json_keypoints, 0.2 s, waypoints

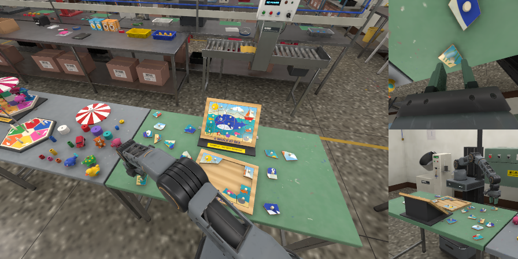R 251 574 69, 0 0 -100, 0 -100 0, 34. Base. Camera 13 198 775, 63 26 -74, 38 -92 0
{"arm": {"points": [251.2, 574.1, 188.9, 251.4, 600.7, 68.9, 251.3, 547.0, 69.0]}, "base": [0.0, 0.0, 0.000]}

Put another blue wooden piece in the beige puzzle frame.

{"arm": {"points": [251.8, 574.5, 186.2, 251.6, 601.7, 66.3, 252.1, 548.0, 66.1]}}
